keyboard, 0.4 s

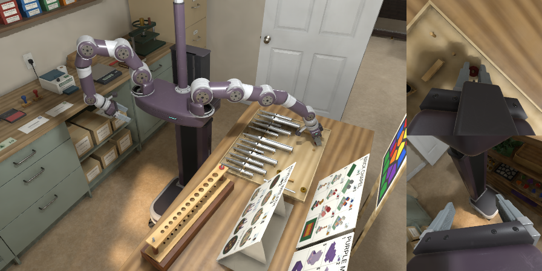R -443 996 1403, 69 68 25, 34 0 -94, 94. L 651 1115 1304, 45 89 3, 7 0 -100, 24. Base. Camera 1147, 0 63 77, 100 0 0

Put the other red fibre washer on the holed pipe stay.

L> a4 r42 s10 e1 x9
